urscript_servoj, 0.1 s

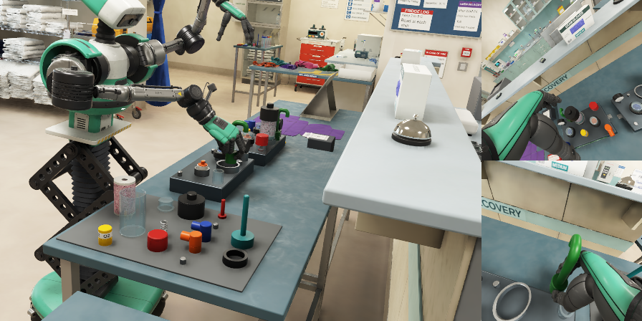R joints 100 62 -99 116 57 -53 86, 537 -156 139, 8 38 -92, 98 -21 0, 27, tips 15 26 124, 24 68 125, 5 68 125, -10 42 56, -22 41 51. L joints 117 60 -60 107 87 -108 44, 426 252 447, 0 1 -100, -100 0 0, 96, tips 15 12 123, 21 -106 124, 4 -106 125, -13 -107 122, -28 -104 102. Torso joints 274. Base. Camera 818 -1459 575, -18 93 -33, 97 21 8
servoj([1.7367, 1.0900, -1.7304, 2.0255, 1.0031, -0.9246, 1.4986]) # right
rq_move(183) # right
set_thumb([0.015, 0.026, 0.124]) # right
set_index([0.024, 0.068, 0.125]) # right
set_middle([0.005, 0.068, 0.125]) # right
set_ring([-0.010, 0.042, 0.056]) # right
set_little([-0.022, 0.041, 0.051]) # right
servoj([2.0406, 1.0505, -1.0403, 1.8632, 1.5192, -1.8928, 0.7667]) # left
rq_move(0) # left
set_thumb([0.015, 0.012, 0.123]) # left
set_index([0.021, -0.106, 0.124]) # left
set_middle([0.004, -0.106, 0.125]) # left
set_ring([-0.013, -0.107, 0.122]) # left
set_little([-0.028, -0.104, 0.102]) # left
set_torso([0.274])
set_base([0.000, 0.000, 0.0000])

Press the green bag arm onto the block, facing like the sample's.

servoj([1.7263, 0.9325, -1.7275, 2.0122, 0.9285, -0.9939, 1.6528]) # right
rq_move(222) # right
set_thumb([0.019, 0.063, 0.109]) # right
set_index([0.020, 0.047, 0.118]) # right
set_middle([0.006, 0.049, 0.117]) # right
set_little([-0.021, 0.042, 0.051]) # right
servoj([2.0434, 1.0497, -1.0389, 1.8614, 1.5208, -1.8955, 0.7662]) # left
set_torso([0.272])
set_base([0.000, 0.000, 0.0001])
